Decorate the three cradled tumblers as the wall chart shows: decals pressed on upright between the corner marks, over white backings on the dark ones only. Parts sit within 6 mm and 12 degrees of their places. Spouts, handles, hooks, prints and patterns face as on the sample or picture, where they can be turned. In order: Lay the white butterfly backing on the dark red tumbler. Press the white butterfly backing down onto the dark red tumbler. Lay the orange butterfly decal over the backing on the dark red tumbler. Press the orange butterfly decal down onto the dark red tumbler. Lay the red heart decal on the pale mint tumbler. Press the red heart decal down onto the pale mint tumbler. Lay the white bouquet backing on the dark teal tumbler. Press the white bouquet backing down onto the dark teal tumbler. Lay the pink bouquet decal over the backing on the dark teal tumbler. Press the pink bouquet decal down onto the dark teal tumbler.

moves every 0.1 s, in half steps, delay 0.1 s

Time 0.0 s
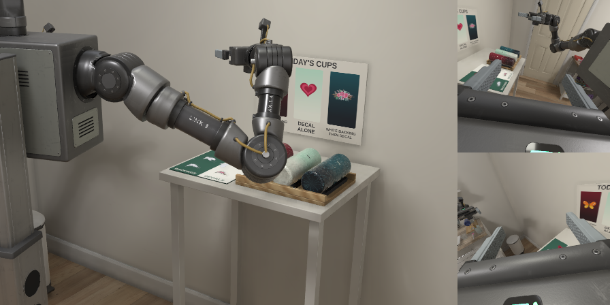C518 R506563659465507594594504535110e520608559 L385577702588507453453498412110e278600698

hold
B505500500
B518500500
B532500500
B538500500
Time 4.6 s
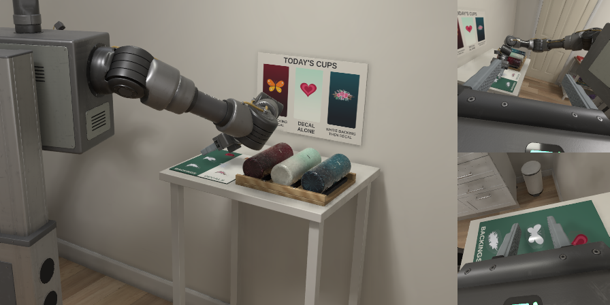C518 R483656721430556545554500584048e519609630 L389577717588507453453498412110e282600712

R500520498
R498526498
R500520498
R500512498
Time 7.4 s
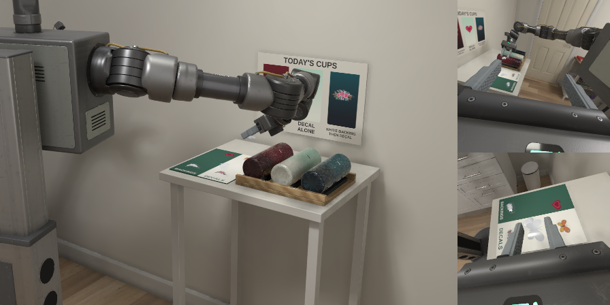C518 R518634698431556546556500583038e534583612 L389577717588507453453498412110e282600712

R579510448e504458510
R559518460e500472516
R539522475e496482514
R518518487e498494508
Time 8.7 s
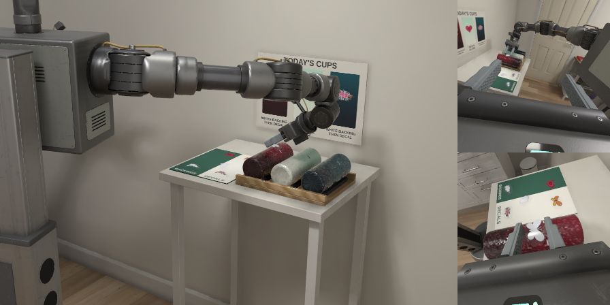C518 R534638688431556546556500583038e535574614 L389577717588507453453498412110e282600712

R500512498e502500494
hold
R500502500500500500510
hold
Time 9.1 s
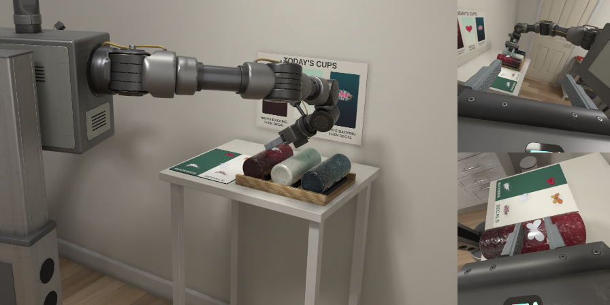C518 R534640687431556546556500583038e535575613 L389577717588507453453498412110e282600712

hold
hold
hold
hold
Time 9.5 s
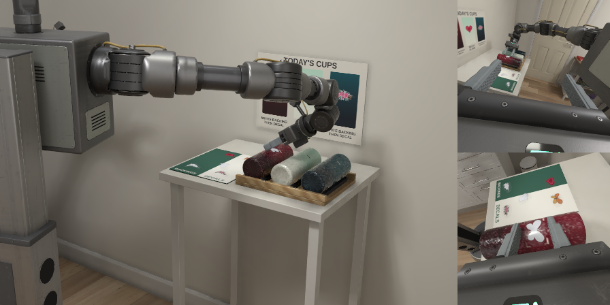C518 R534640687431556546556500583048e535575614 L389577717588507453453498412110e282600712

R498494496
R496488490e505488474
R487488474e508488448
R479494463
R481502467
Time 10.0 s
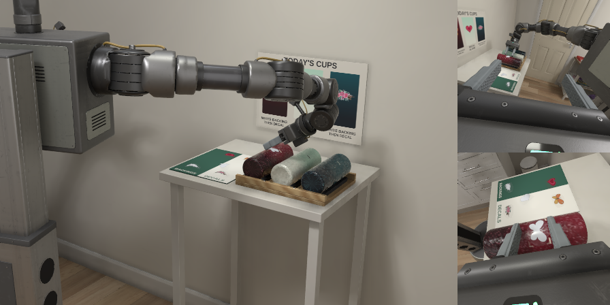C518 R533639686431556546556500583048e536573609 L389577717588507453453498412110e282600712

R492504484
R498510498
R500512502
R498514500
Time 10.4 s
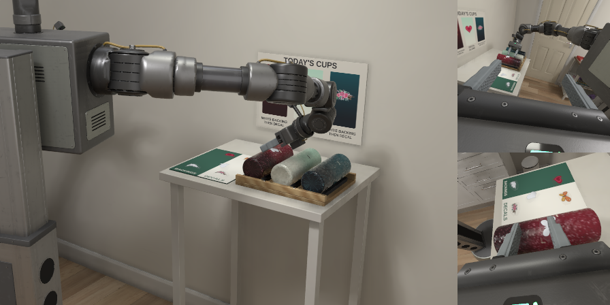C518 R531640681432556546556500583048e536574603 L389577716588507453453498412110e282600712

R500516498
R500518496
hold
hold
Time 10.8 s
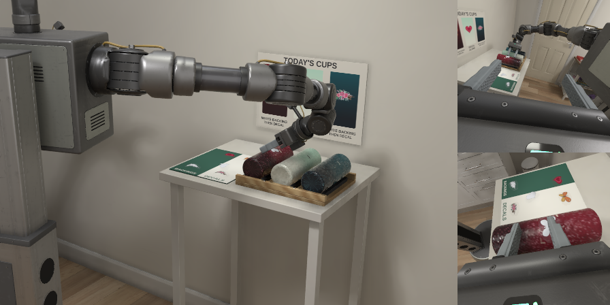C518 R531640681431555547556498583048e536574603 L388576716588507453453498412110e282600712

hold
hold
R500502500
R500488502494500498500
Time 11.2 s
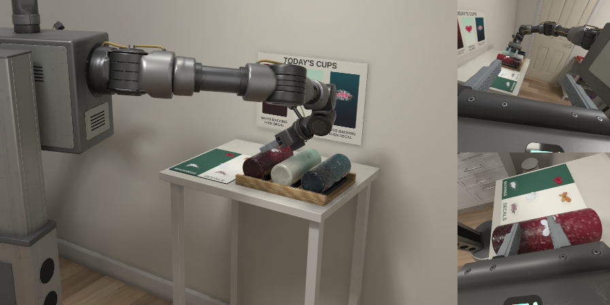C518 R531640681431555547556498583048e536574603 L388577716588507453453498412110e282600712

R496474516492500494500
R489468534490498488500
R476474563487496482500
R469488587485494478500
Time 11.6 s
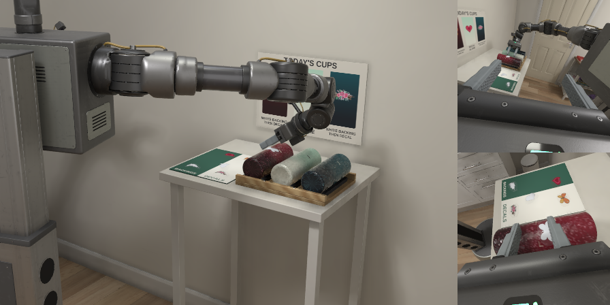C518 R530637684433559545556500583048e536572604 L389577717588507453453498412110e282600712

R465508607485494476500
R465524611485494476500
R465542607485496476500
R469554597485496476500
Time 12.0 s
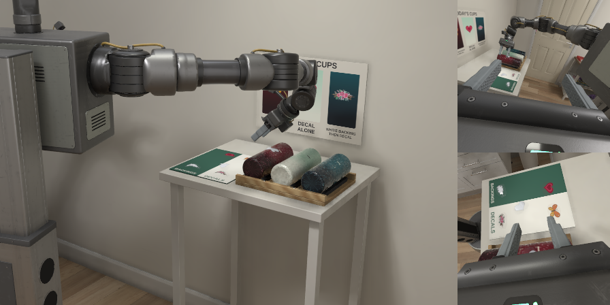C518 R524637702441572536552500585048e532569623 L389577717588507453453498412110e282600712

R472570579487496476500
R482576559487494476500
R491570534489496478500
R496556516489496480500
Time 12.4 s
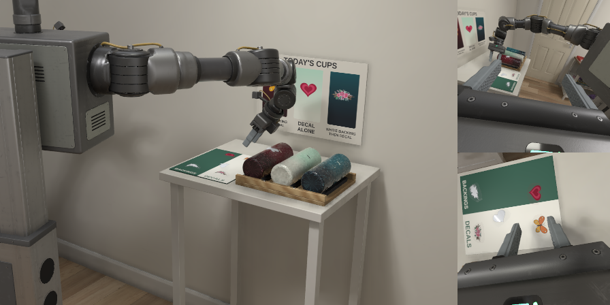C518 R518649718452583527549500587048e522571645 L389577717588507453453498412110e282600712

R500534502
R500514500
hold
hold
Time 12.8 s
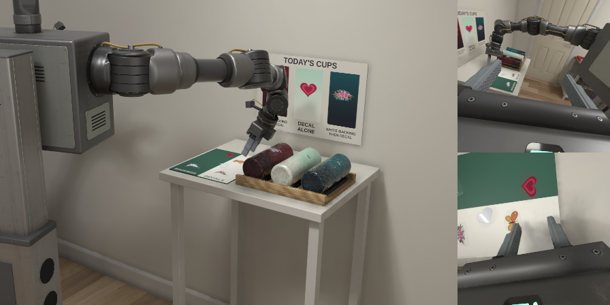C518 R518657720459588522548500588048e517574651 L389577717588507453453498412110e282600712

hold
R478490485504498506500
R457482469506496512500
R449490459508494516500
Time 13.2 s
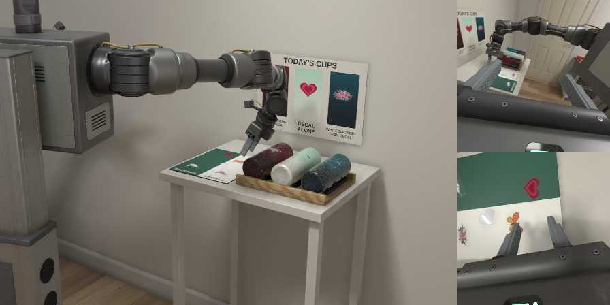C518 R515656719457587523547500588048e519573650 L389577717588507453453498412110e282600712

R455506465508494516500
R469512477
hold
R496500500500500502500
